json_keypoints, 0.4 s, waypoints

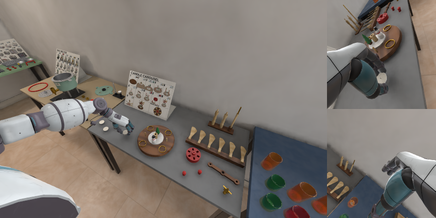R 560 -409 1331, 0 0 -100, 100 0 0, 119, tips 21 -13 152, 30 130 154, 6 130 155. L 573 454 827, 6 -1 -100, -26 96 -3, 29, tips 21 -33 153, 34 -82 155, 9 -83 155. Base. Head 18 42. Camera 108 26 1555, 71 23 -67, 31 -95 0
{"right": {"points": [560.4, -409.5, 1451.4, 491.0, -409.5, 1331.4, 630.0, -409.4, 1331.5], "thumb": [21.3, -13.5, 151.9], "index": [29.9, 129.6, 153.6], "middle": [5.7, 130.3, 154.5]}, "left": {"points": [566.2, 455.8, 947.1, 566.4, 478.2, 826.7, 579.5, 430.6, 828.0], "thumb": [21.4, -33.1, 153.0], "index": [33.9, -82.4, 154.6], "middle": [8.6, -83.4, 154.5]}, "base": [0.0, 0.0, 0.000], "head": [0.315, 0.733]}

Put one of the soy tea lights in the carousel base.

{"right": {"points": [560.1, -409.6, 1451.5, 490.7, -409.6, 1331.5, 629.7, -409.5, 1331.6], "thumb": [21.3, -13.4, 152.0]}, "left": {"points": [560.7, 419.5, 972.6, 563.0, 434.6, 852.3, 572.1, 401.4, 853.2], "thumb": [23.4, -53.6, 147.0], "index": [32.0, -70.7, 151.5], "middle": [8.2, -72.8, 150.4]}}
